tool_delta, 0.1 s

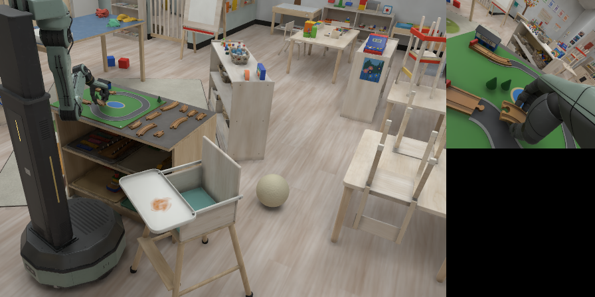R -718 1038 2262, 0 100 0, 62 0 78, 35, tips 19 28 149, 31 83 150, 8 82 150, -13 52 67. Base. Camera 1095, 3 51 86, 100 -7 0

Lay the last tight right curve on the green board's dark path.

R535485509500501517484t500511498i499496499m500494498r500500501 B500500500
